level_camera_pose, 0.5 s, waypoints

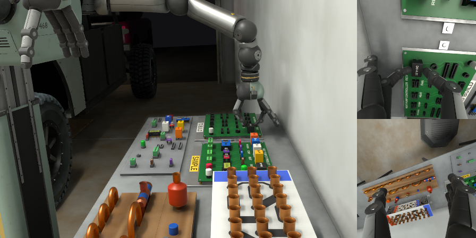R -251 74 788, 0 100 0, 37 0 93, 126, tips 0 -75 145, 23 74 147, 0 74 147, -23 74 147. L 227 397 1320, 0 100 0, -99 0 11, 22, tips 0 22 144, 23 -86 142, 0 -18 146, -23 -86 142. Base. Camera 448, -2 27 96, 100 6 0
R437519447500600500537500593126t500500500i500500500m500500500r500500500 L557599580500600500401500511022t500500500i500500500m500500500r500500500 B500500500

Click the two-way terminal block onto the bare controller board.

R437518447 L537592568500600501426500567030t500503501i500490492m500495500r500490492
